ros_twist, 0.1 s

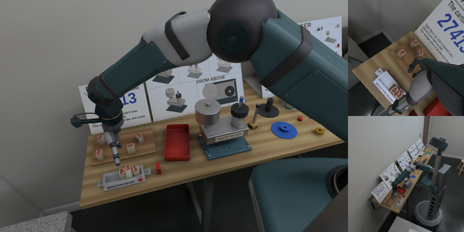R 230 577 71, -53 -19 -83, 74 37 -56, 59, tips 17 -12 123, 24 83 99, 7 41 64. Camera -148 335 576, 75 10 -66, 6 -100 -7

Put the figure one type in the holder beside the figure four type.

twist: {linear: {x: 0.209, y: 0.091, z: -0.009}, angular: {x: 0.08, y: -0.17, z: 1.18}}
gripper: {position: 0.059}
thumb: {thumb_x: 0.000, thumb_y: 0.000, thumb_z: 0.000}
index: {index_x: 0.000, index_y: 0.000, index_z: 0.000}
middle: {middle_x: 0.000, middle_y: 0.000, middle_z: 0.000}
